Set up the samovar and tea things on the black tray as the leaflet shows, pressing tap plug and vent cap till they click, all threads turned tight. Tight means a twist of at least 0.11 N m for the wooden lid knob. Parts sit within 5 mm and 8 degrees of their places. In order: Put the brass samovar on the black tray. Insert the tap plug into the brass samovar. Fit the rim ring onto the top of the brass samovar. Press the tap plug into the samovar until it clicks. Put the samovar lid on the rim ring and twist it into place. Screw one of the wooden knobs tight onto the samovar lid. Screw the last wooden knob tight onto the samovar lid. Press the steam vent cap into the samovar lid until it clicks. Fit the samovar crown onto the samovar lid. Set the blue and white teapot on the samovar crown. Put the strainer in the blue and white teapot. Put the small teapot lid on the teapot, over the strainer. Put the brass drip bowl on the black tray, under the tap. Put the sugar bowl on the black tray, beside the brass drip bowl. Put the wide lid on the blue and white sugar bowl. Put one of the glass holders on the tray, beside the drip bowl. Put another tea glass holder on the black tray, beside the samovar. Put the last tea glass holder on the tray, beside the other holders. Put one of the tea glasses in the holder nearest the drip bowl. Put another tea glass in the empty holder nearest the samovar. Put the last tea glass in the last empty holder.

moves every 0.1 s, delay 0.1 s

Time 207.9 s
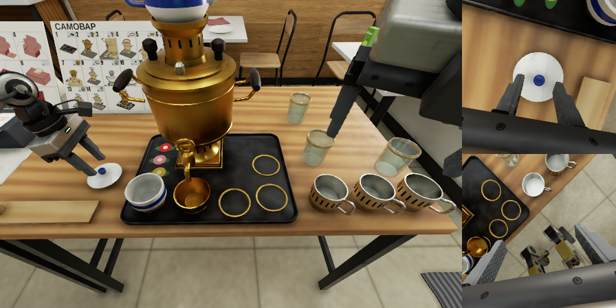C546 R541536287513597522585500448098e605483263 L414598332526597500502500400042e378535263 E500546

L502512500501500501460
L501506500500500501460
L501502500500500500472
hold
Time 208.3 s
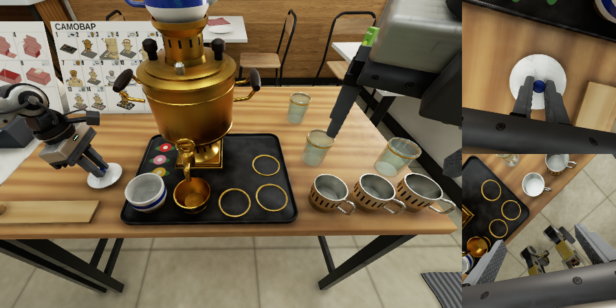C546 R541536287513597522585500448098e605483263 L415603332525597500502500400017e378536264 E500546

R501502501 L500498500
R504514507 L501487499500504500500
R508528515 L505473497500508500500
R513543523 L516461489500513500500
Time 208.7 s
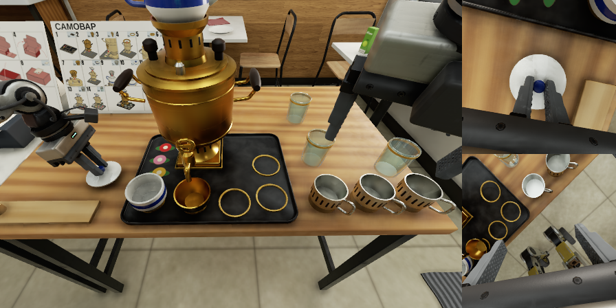C546 R542540289513597522585500448098e606485263 L416599331525597500498500400017e378536264 E500546

R516552527 L528457481500516500500
R516557529e510529514 L539462476500518500500
R516557530e508527512 L547471473499518500500
R516557530e506527512 L553483473499518500500e508494516
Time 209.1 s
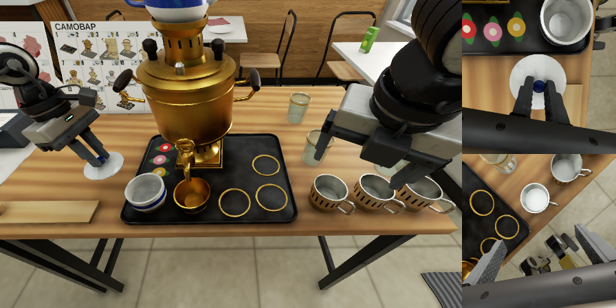C546 R549562300513597521585500448098e610496269 L429583323524597494475501403017e378532264 E500546

R516555529e504527512 L554493476499517500500e512496521
R514545523e501522510 L546502481500514499500
R510532517 L533507487500510499500
R504516509 L517506493500505499500
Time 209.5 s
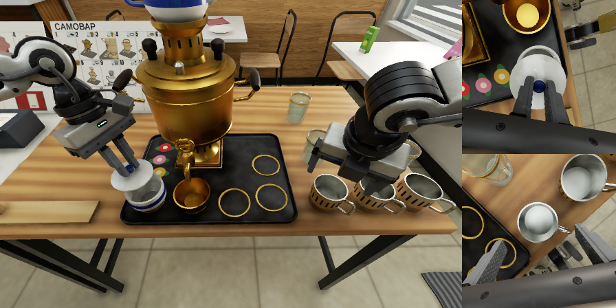C546 R555583311513597521585500448098e611506274 L449581314522597489454500411017e382530271 E500546

R501505503
hold
L500499501500500500500
hold
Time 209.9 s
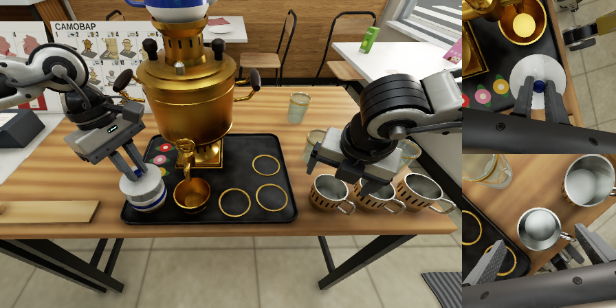C546 R556586312513597522585500448098e611509275 L452582313522597488452500413017e384531273 E500546

R501502501 L500501500
R501511502 L499508500
R502520504e499513506 L498515500499500501500
R502523504e501519506 L498515500
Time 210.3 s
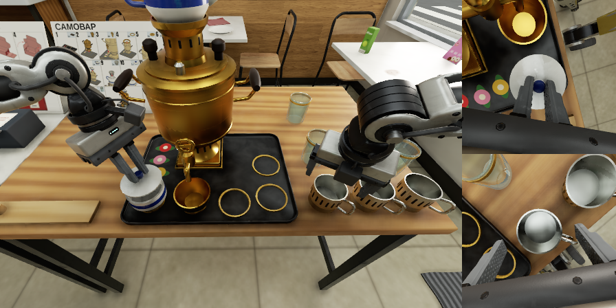C546 R556589313513597522585500448098e611509276 L452584313522597488451500413017e384532274 E500546

R502521503 L499513500
R502517502 L500510500
R501512502500499500461 L500507500
R500506501
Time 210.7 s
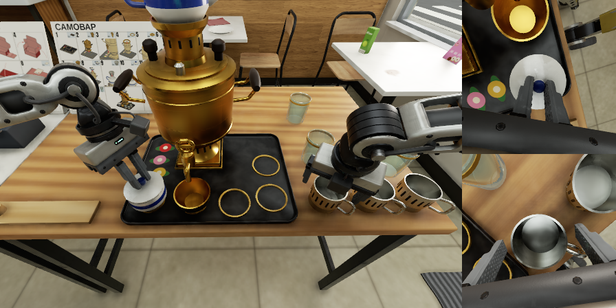C546 R557597314513597522585500448098e611516278 L451589313521597487451499413017e384534274 E500546

R500502500
hold
L500501500500500500517
hold
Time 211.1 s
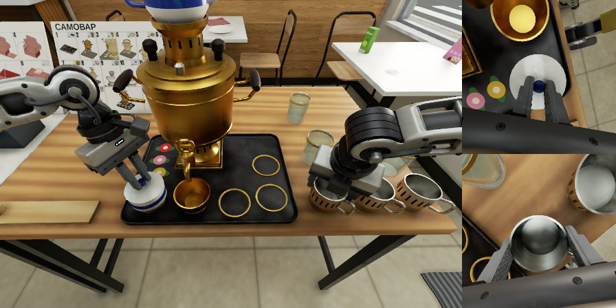C546 R557598314513597522586500449072e611517278 L451590313522597487451499413017e384534274 E500546

hold
hold
R500499500 L500498500
R498490500 L497490501
R493479500501499500500 L492480501500499501540
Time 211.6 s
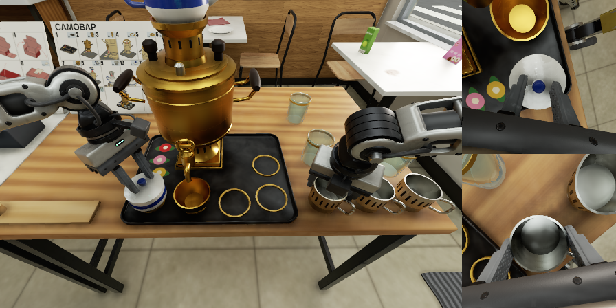C546 R557598314513597522586500449072e611517278 L451590313522597487451499413034e384534274 E500546

R479475500500496500500 L482470500500499500540
R463478500500492500500 L473463498500500500540
R450483501500490500500e464485529 L466459494500500500526
R443489501500490500500e454487533 L465459491500501499500
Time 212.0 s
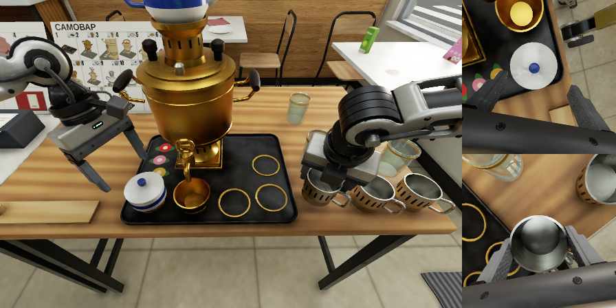C546 R548589314512597523589500454072e607512282 L444578313521597488452499412088e381530269 E500546

R440494501500490500500e449491532 L471466492
R439499500500490500500e447497529 L480476494
R440504497500492501500e446502525 L490488497
R443508494500494501500 L497496499
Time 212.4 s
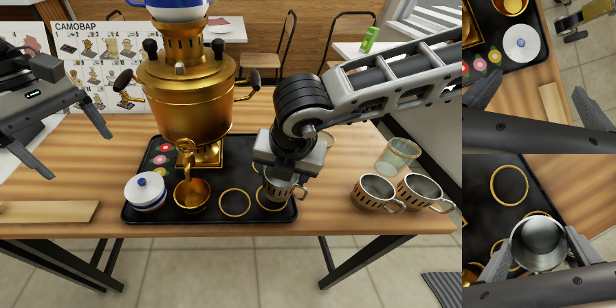C546 R523586315509597525595499467072e586508295 L432563310522597488451500413100e376526261 E500546

R455509494
R469508496500498500500
R484505498
hold
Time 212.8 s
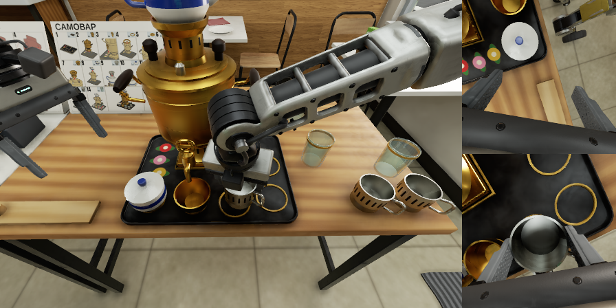C546 R504590312508597525596499473072e567511302 L431562309522597487451500413100e376526261 E500546

hold
hold
hold
hold
R500506501
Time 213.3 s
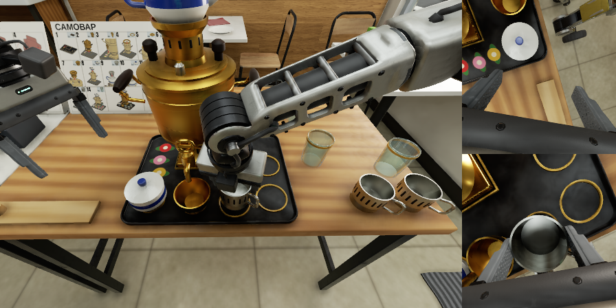C546 R502590312507597525596500473072e566512302 L431563309522597487451500413100e376526261 E500546

R500513502500501500500
R500514501
R500510500
R500508499
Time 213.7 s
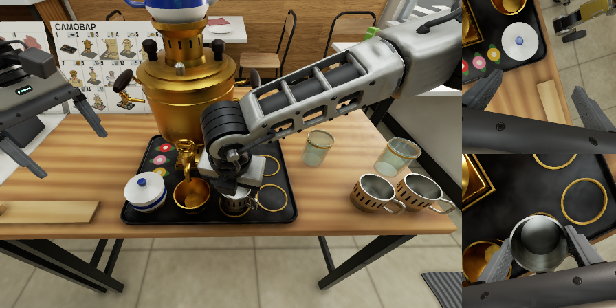C546 R502594313507597525596500473072e565514303 L431563309522597487451500413100e376526261 E500546

R500506500
R500503500
R500501500500500501516
hold
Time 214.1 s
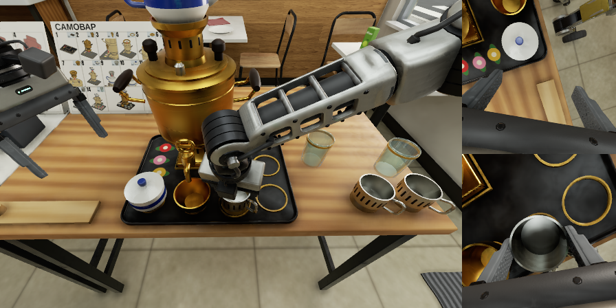C546 R502597313507597525596500473072e565516303 L431563309522597487451500413100e376526261 E500546

hold
hold
R500499500
R501491499500503499500
R503482498501505499500
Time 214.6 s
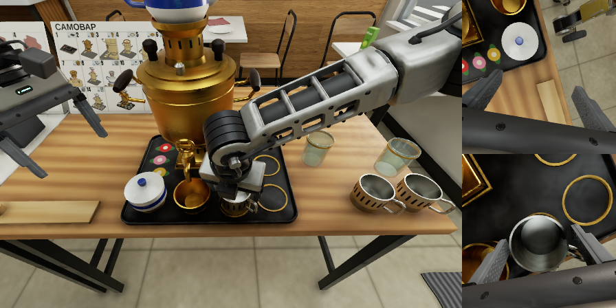C546 R502597313507597525596500473088e565516303 L431563309522597487451500413100e376526261 E500546

R506477498501507500500
R512476499501510500500e509482494
R525473501502515499500 L500500500
R539472502503519498510
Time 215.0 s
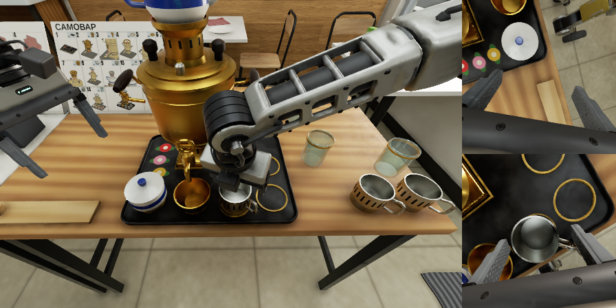C546 R505588312510596525593500463088e567510302 L431563309522597487451500413100e376526261 E500546

R551476503503523498500
R557483503503524498500
R560489501502525497500
R562492499502525496500e542494476
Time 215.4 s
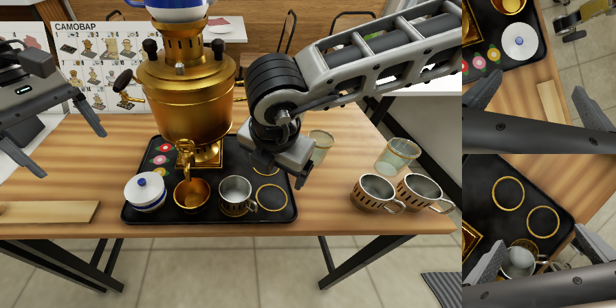C546 R525578313520595525577501436098e583504295 L431562309522597487451500413100e376526261 E500546

R562495498502524496500
R562497499502524496500
R562500501502524496500
R561503502501524496500
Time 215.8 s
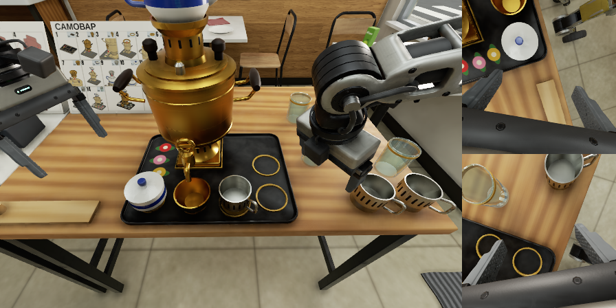C546 R551575313532593518549500413098e600503284 L431562309522597487451500413100e376526261 E500546

R557511503501525497500e526511477
R550518504501525497500
R535521503500520497500
R520521501500514498500
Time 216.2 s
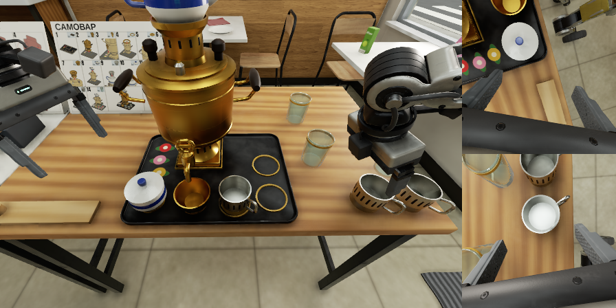C546 R575580314540592507515501401098e612508274 L431562309522597487451500413100e376526261 E500546

R508514500500508499500
hold
hold
hold
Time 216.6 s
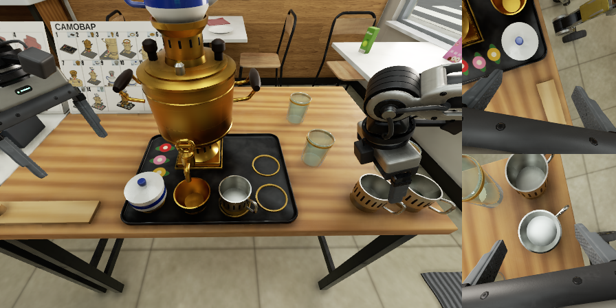C546 R580586314542591500501500400098e613512275 L431562309522597487451500413100e376526261 E500546

hold
hold
R499499501
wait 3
R503511500
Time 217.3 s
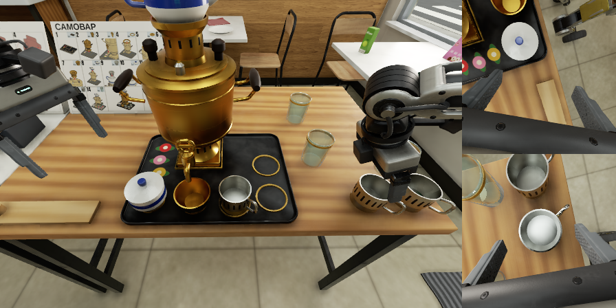C546 R580585314542591501501500400098e613511275 L431562309522597487451500413100e376526261 E500546

R506522499e503517501
R508526499e503519501
R507522500e503516500
R505517500e502513500
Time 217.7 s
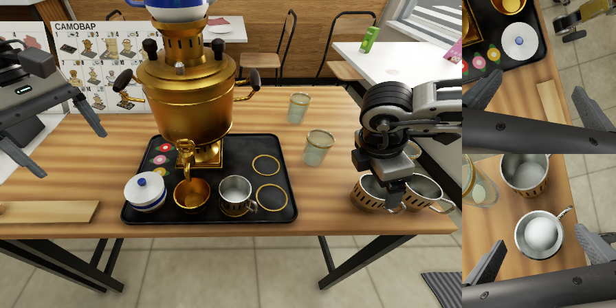C546 R582592314542591500501500400098e614516275 L431562309522597487451500413100e376526261 E500546

R503512499500500500461e503512499
R502506500e502508499
R501502500
hold
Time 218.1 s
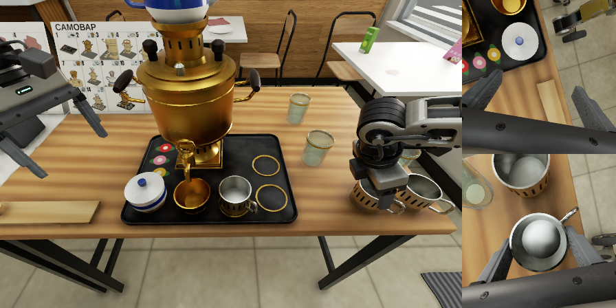C546 R584598314542591500501500400072e615521275 L431563309522597487451500413100e376526261 E500546

R500499500500499500500
R499489501500495500500
R497475503500489500500
R489462506500479500500
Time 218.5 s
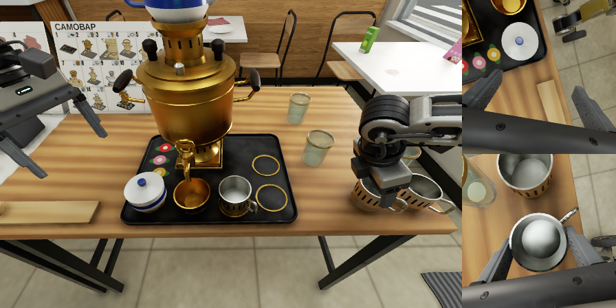C546 R583595314542591503506500400072e615521274 L431563309522597487451500413100e376526260 E500546

R480456509500472500500
R469459513500469500500e491480505
R460465516500468499500e485479513
R455473517500468499500e481481517
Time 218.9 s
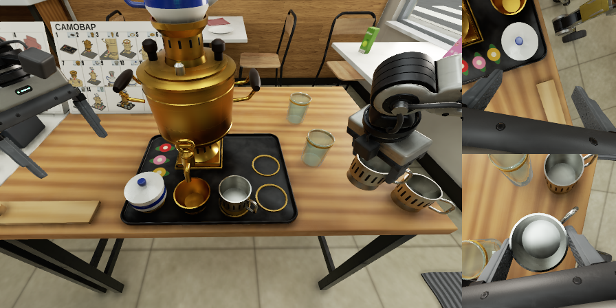C546 R573578319538591519545500411072e615514273 L431562309522597487451500413100e376526261 E500546

R454481518500468500500
R456489518500468501500
R458495517500468501500
R460500517500468501500
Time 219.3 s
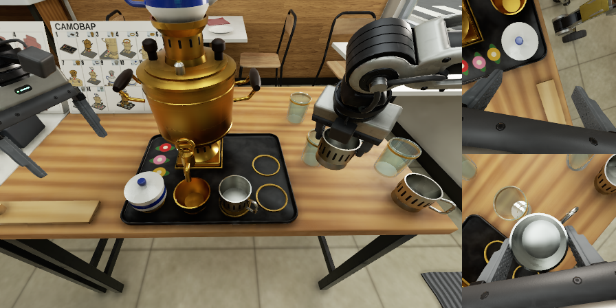C546 R554570326525591534581500441072e607508280 L431562309522597487451500413100e376526261 E500546

R460505518500468501500
R462512520500468500500e486504514
R463518522501469500500e485507515
R465528522501469501500e486515515
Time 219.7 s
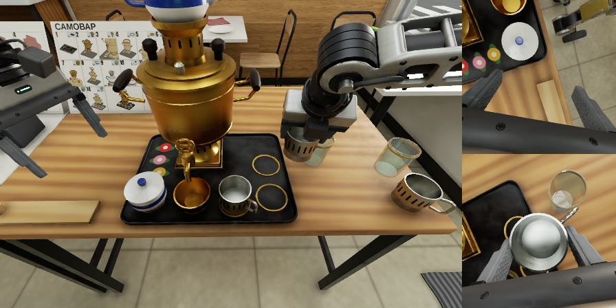C546 R537574334507591541599499485072e601509286 L431562309522597487451500413100e376526261 E500546

R468536520500471501500e487520515
R477535516500477501500
R485528511500485500500
R493517505500492500500
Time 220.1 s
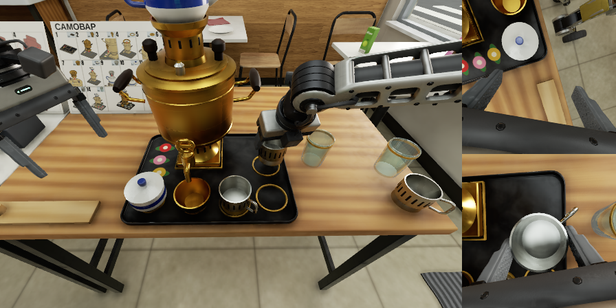C546 R525587342491591541597500523072e595516292 L431562309522597487451500413100e376526261 E500546

R499507502
hold
hold
hold
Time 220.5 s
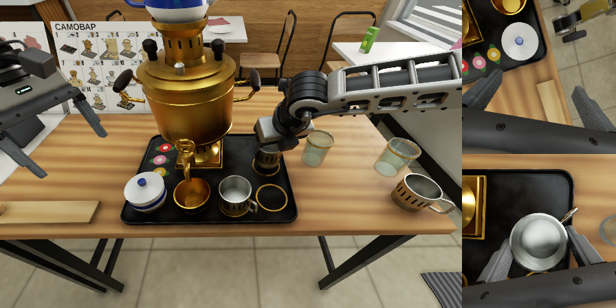C546 R524590343489591540596500527072e594518294 L431562309522597487451500413100e376526261 E500546

hold
hold
R501500499
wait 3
R499506500
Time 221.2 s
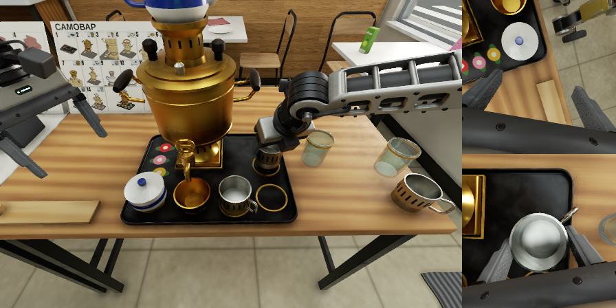C546 R525590342489591540596500527072e594518293 L431562309522597487451500413100e376526261 E500546

R499512501501501500500
R499513501
R500510500
R500508499
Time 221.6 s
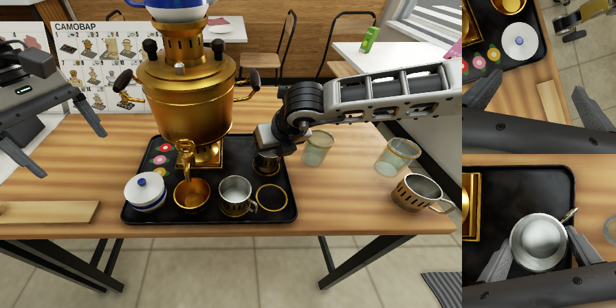C546 R524595343489591541597500526072e593521294 L431562309522597487451500413100e376526261 E500546

R500506500
hold
R500502500500500500516
hold
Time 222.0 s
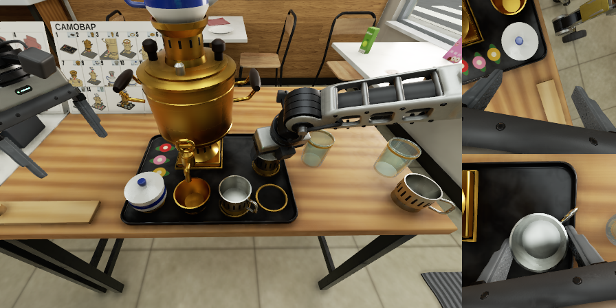C546 R524597343489590541597500526072e593522295 L431562309522597487451500413100e376526261 E500546

hold
hold
R500498499
R501490497499498500500
R504480494499496500500
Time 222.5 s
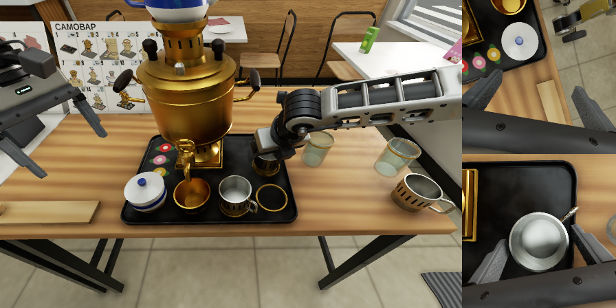C546 R524597342489591541597500526088e593522294 L431563309522597487451500413100e376526261 E500546

R508472490498493500500e514482488
R514469486497491499500
R528468481493487497500
R543470476490484495510
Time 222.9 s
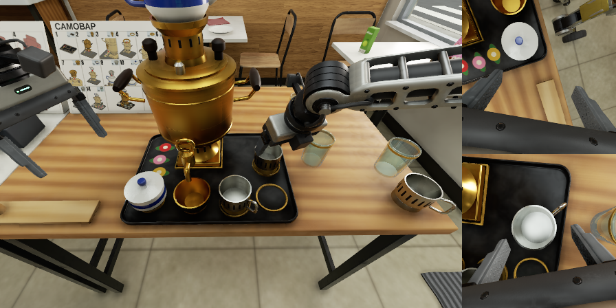C546 R529584337486592536593500537088e599516290 L431562309522597487451500413100e376526261 E500546

R554477476489483495500
R559485477489484494500
R563492479490486493500e529505463
R565497481491488493500e525507464
